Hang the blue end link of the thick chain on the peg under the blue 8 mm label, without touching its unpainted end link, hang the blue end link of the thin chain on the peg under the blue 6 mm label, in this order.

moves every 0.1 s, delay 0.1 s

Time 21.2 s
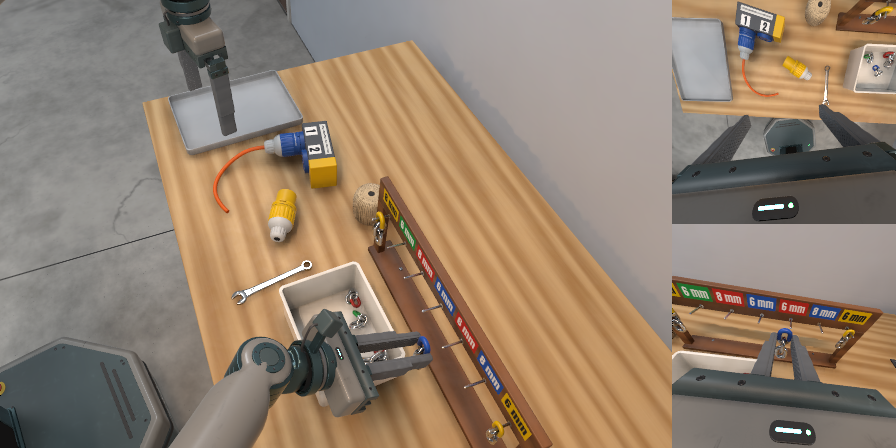C552 R537679332583546532536500407026e442618241 L450644429500600500554500416128e375591468

R520498459e484517479
R515498469
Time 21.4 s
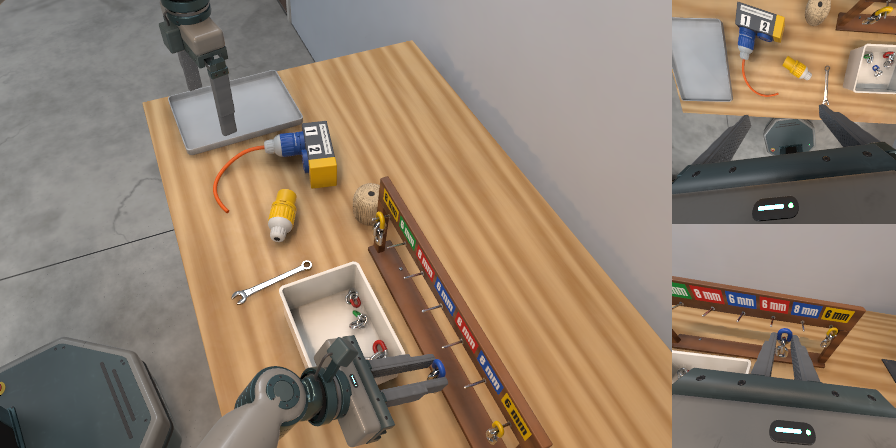C552 R541679323583546533537500407026e438621236 L450644429500600500554500416128e375591468

R508498482
hold
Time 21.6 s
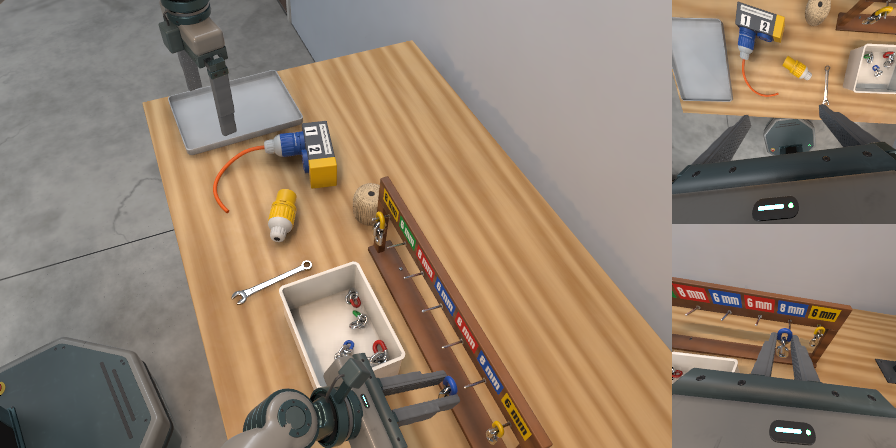C552 R544679317583545533537500407026e435625232 L450644429500600500554500416128e375591468

hold
hold
